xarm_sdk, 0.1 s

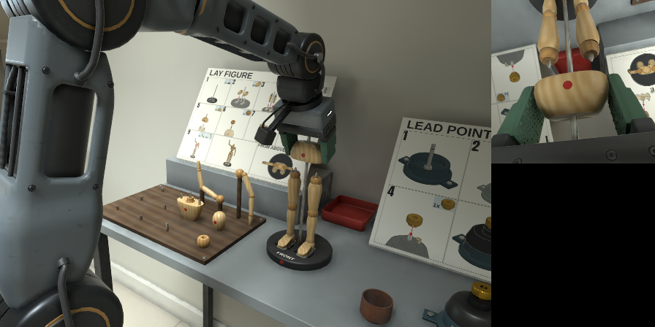R 535 -6 214, 42 3 -91, -8 100 0, 67. Base. Camera -28 -338 387, 72 63 -31, 67 -75 3
arm.set_servo_cartesian([534.7, -5.7, 214.3, -180.0, 25.0, -175.4])
arm.set_gripper_position(610)
base.move(0.0, 0.0, 0.0)

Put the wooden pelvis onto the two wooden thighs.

arm.set_servo_cartesian([534.8, -5.1, 208.8, -180.0, 25.1, -175.5])
arm.set_gripper_position(520)
